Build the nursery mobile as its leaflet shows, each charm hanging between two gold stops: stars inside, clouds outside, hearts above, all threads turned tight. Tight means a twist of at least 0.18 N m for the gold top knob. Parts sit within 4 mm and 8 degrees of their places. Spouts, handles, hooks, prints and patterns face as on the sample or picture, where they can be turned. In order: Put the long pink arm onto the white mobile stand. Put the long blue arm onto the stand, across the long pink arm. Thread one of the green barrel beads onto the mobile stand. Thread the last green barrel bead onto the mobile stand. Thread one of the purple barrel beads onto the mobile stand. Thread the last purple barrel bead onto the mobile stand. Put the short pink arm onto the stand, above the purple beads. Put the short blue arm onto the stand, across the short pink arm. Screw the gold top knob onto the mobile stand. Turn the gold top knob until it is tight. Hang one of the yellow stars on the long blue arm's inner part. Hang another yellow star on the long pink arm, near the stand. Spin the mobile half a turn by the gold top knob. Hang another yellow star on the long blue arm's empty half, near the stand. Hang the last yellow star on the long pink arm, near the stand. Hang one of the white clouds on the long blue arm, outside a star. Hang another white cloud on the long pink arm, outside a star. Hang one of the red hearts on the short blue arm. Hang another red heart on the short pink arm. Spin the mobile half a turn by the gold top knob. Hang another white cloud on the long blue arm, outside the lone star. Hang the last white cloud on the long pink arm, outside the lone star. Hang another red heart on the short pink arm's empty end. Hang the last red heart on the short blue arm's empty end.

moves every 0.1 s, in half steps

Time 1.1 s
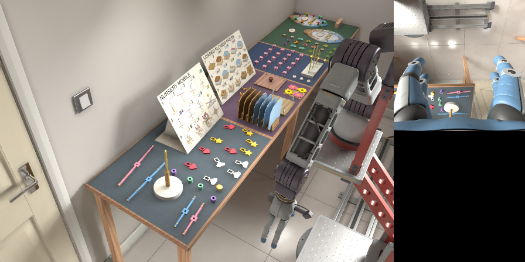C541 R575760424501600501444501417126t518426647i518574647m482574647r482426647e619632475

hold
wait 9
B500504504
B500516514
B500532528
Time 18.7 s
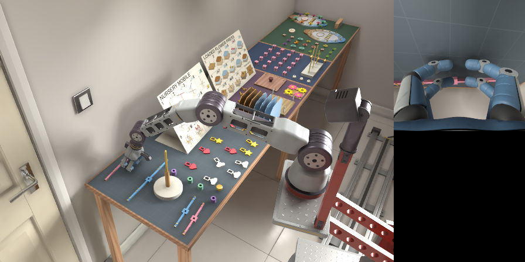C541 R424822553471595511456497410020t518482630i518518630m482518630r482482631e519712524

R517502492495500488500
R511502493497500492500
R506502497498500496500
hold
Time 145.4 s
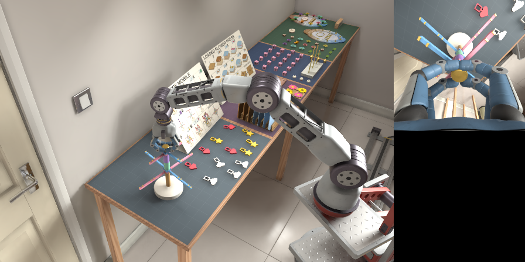C541 R473762518500600500600500498000t519494629i518506629m482508629r482491629e561673494

hold
hold
R500500500
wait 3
Ri500493496m500492496r500507496
Rt500499499i500498498m500497498r500503498
Rt500492501i500508501m500505501r500495501
Rt500487502i500513502m500510502r500491502
Rt500488502i500514502m500510502r500490502
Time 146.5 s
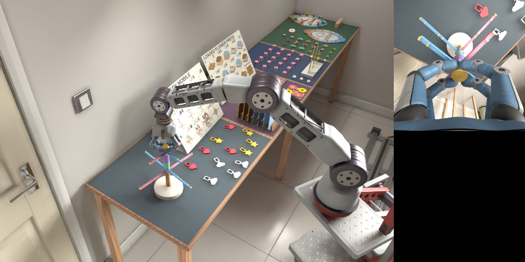C541 R473762518500600500600500498008t519486630i518511629m482512629r482487629e561673494

Rt499494501i500512502m500509502
Ri500504501m500504501r500497501
Rt500501500i500499500m500501500
R500500500500496500500i500498500
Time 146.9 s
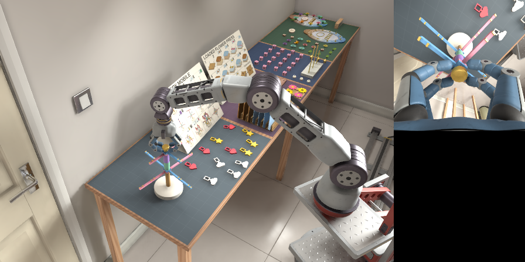C541 R473762518500600500600500498023t518481631i518520631m482520631r482481631e561673494

R500504498500474500500r500501500
R500504498500448498500m500499500
R500498498500418498500
R500490500500396500500
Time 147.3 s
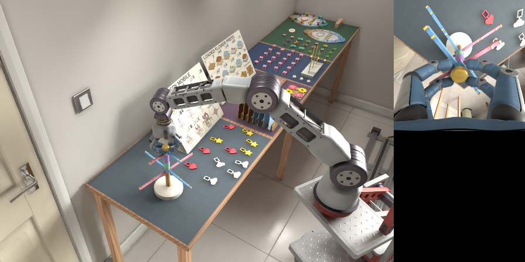C541 R473762518501600500598499522021t519481631i518519631m482519631r482481631e561673494

R500490500500384500500
R500498500500380500500
R500502500500380500500
R500500500500380500500
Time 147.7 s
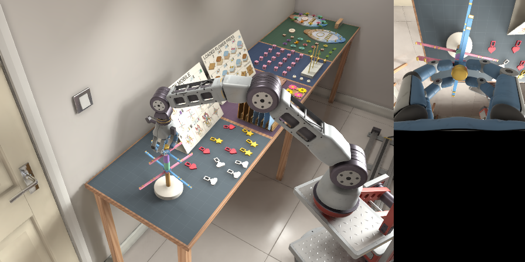C541 R473761517501600500543500590021t519481631i518519631m482519631r482482631e561673494

R500500500500382500500
R500500500500382500500
R500500500500380500500
R500500500500380498500
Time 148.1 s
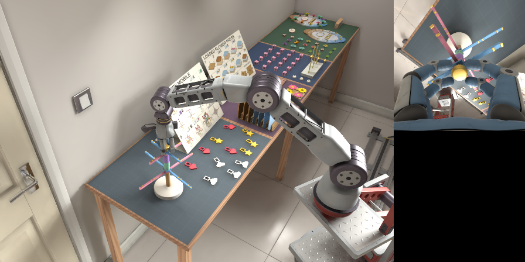C541 R473761517500600500463500593021t519481631i518519631m482519631r482482631e561672494

R500500500500380498500
R500500500500382500500
R500500500500382500500
R500500500500380500500
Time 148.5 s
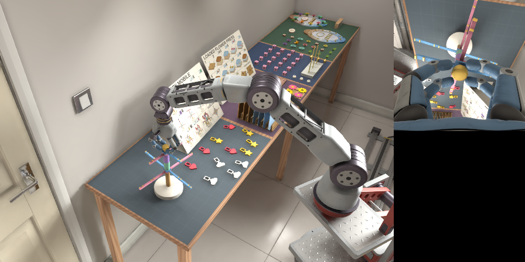C541 R473761517501600500410501545021t519481631i518519631m482519631r482482631e561673494

R500500500500380500500
R500498500500382500500
R500500500500382500500
R500500500500380500500
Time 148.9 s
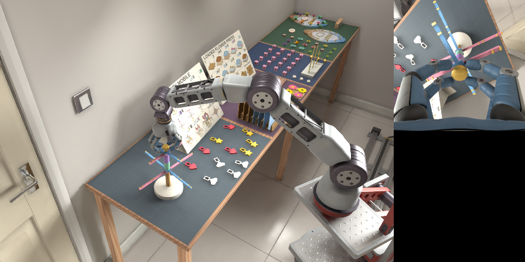C541 R473761517501600500411501455021t519481631i518519631m482519631r482482631e561673494

R500500500500380500500
R500500500502380500500
R500502500502382500500
R500500500500382500500
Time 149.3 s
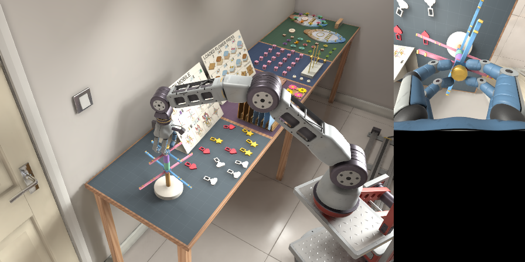C541 R473761517500600500474500404021t519481631i518519631m482519631r482482631e561672494

R500500500500380498500
R500500500500380500500
R498500500500380500500
R500500500500386500500
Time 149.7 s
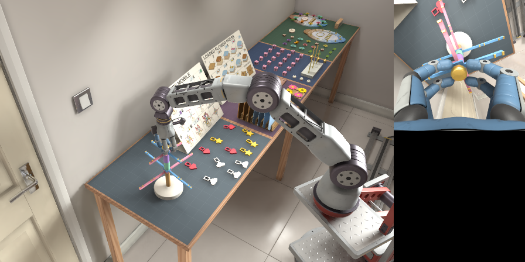C541 R473761517501600500545500410021t519481631i518519631m482519631r482482631e561673494

R500500500502406500500
R500500500500432500500
R500500500500464500500
hold
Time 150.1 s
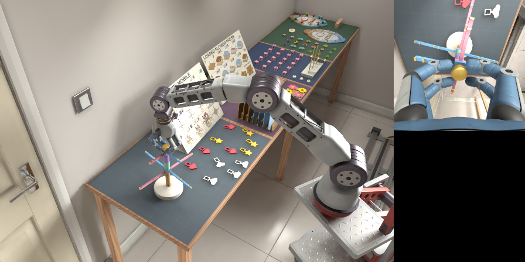C541 R473761518501600500588499452021t519481631i518519631m482519631r482482631e561673494

hold
hold
Rt500502500i500498500m500498500r500503500
Rt500505500i500495500m500495500r500505500
Ri500495500m500495500r500505500
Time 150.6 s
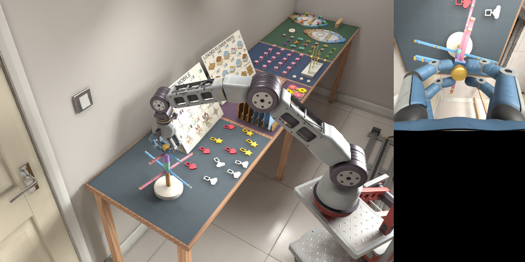C541 R473761517501600500588499453018t519483631i518517631m482517631r482484631e561673494

Rt500504500i500495500m500495500r500506500
Rt500503500i500495500m500495500r500505500
Rt500503500i500495500m500495500r500506500
Rt500503500i500495500m500495500r500506500
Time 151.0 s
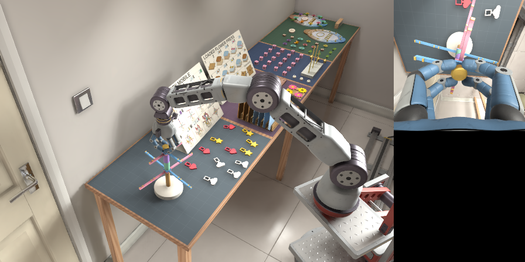C541 R473761517501600500588499452007t519488631i518511631m482511631r482489631e561673494

Rt500504499i500499499m500494499r500506499
R500500500t500505499i500500499m500494499
Rr500505498
Rt500505500
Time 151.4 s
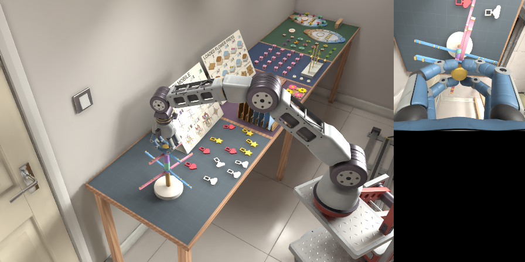C541 R473761517501600500588499452004t519491631i518511631m482508632r482492632e561673494

Rt500501499i500498499m500497498r500503498
Rt500503497i500494497m500493496r500507496
Rt500506495i500490494m500489493r500511493
R500500500500504500500t499508495i500488493m500487492r500513492
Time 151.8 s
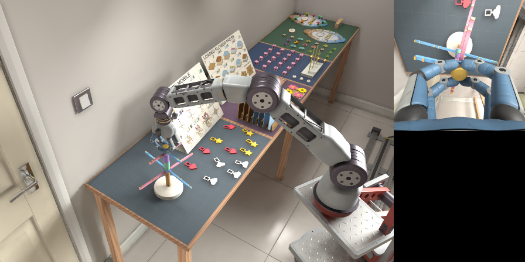C541 R473761517501600500588499452003t519492631i518510631m482507631r482492631e561673494

R500502500500524500500i500489494m500488493
R500506500500552500500t500505496i500491495m500490494r500510494
R500510500500584500500t500504498i500494497m500492496r500508496
R500516500500606500500t500505497i500493496m500491495r500509495
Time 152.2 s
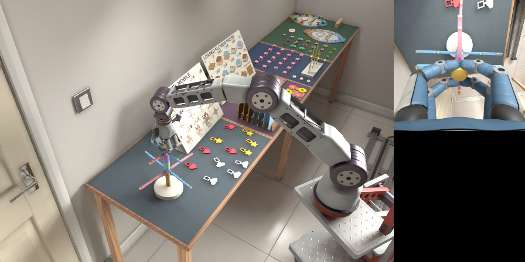C541 R473761518501600500568500427000t519493630i518509630m482506630r482494630e561673494

R500516500500616500500i500492496m500490495r500510495
R500514500500620500500t500506497i500492495m500489494r500511494
R500514500500620500500i500491495
R500514500500620500500
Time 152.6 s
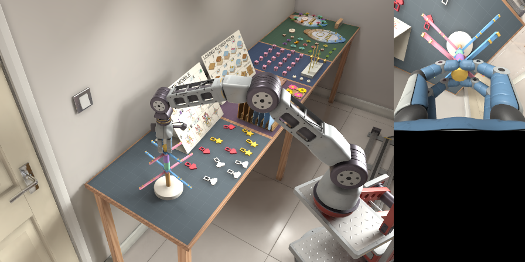C541 R473762518500600500493500400000t519493629i518508629m482506630r482494630e561673494

R500514498498620500500
R500514498498620500500
R500514498498620498500
R500514498500620498500
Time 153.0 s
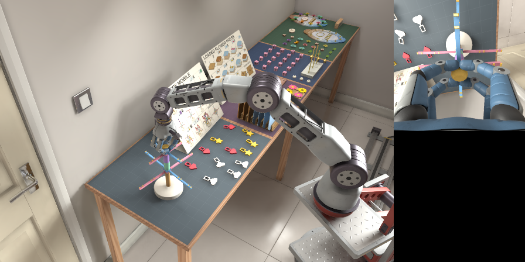C541 R473762518500600500429500430000t519493629i518508629m482506630r482494630e561673494

R500514498500620498500
R500514498500620500500
R500514498498620500500
R500514498498620500500
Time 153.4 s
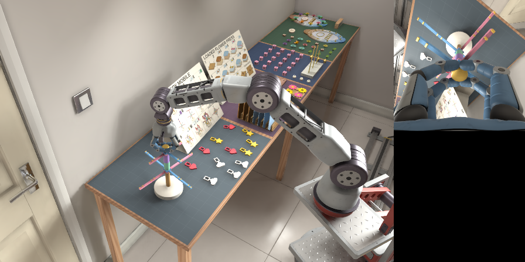C541 R473762518500600500401500516000t519493629i518508629m482506630r482494630e561673494

R500514498500620500500
R500514498500620500500
R498514498500620500500
R498514500498620500500
